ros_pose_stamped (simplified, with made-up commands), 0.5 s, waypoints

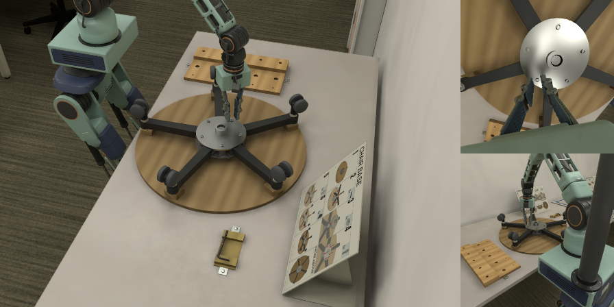R 556 -158 89, -1 0 -100, -81 -58 0, 20. Base. Camera 844 -1361 1116, -17 69 -70, 97 25 1
pose: {position: {x: 0.5556, y: -0.1584, z: 0.0886}, orientation: {x: 0.889, y: -0.457, z: -0.003, w: 0.000}}
gripper: {position: 0.0197}
base: {forward: 0.0000, left: 0.0000, turn_left: 0.000}

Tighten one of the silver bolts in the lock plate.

pose: {position: {x: 0.5552, y: -0.1573, z: 0.0846}, orientation: {x: 0.890, y: -0.456, z: 0.000, w: 0.000}}
base: {forward: 0.0001, left: 0.0000, turn_left: 0.000}
